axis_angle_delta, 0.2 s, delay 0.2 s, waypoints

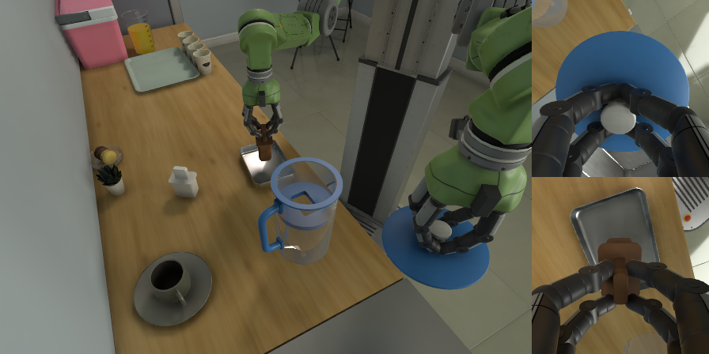R 433 -135 143, 0 0 -100, -73 69 0, 8, tips 19 -12 146, 18 12 146, -18 12 146, -18 -12 146. L 593 343 282, 0 0 -100, -50 87 -1, 0, tips 19 3 146, 18 -6 146, -18 -5 147, -18 5 146. Base. Camera 922 344 657, -50 -49 -71, -67 74 -5

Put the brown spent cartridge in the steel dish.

right position: 0.1 0.0 -0.5; rotation: 0.59 0.07 0.81 0.7; gripper: 0.0; thumb: 0.0 1.9 -1.0; index: 0.0 -2.8 -1.5; middle: 0.0 -2.7 -1.5; ring: 0.0 2.7 -1.5
left position: 0.1 0.0 0.0; rotation: 0.21 0.31 -0.93 0.4; thumb: 0.0 -2.2 -1.3; index: 0.0 3.1 -2.0; middle: 0.0 3.3 -2.2; ring: 0.0 -3.2 -2.1
base: 0.0 0.0 0.0
